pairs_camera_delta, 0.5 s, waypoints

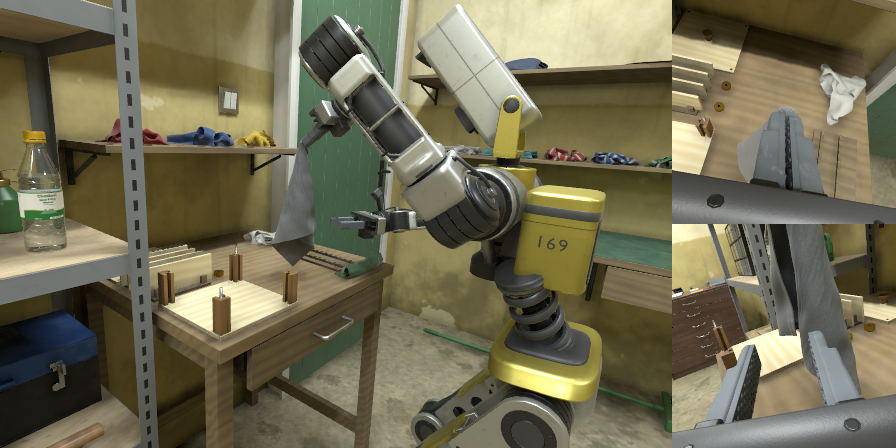R 8 -2 1047, -86 3 -50, -50 -21 84, 40. L -69 -210 958, -67 46 58, 59 -15 79, 2. Base. Camera 1182, 6 -97 -22

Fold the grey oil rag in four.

R: position x=-26 y=+6 z=-18 | L: position x=+0 y=+0 z=+0 grip=-2 | base forward=+0 left=+0 turn_left=+0.0
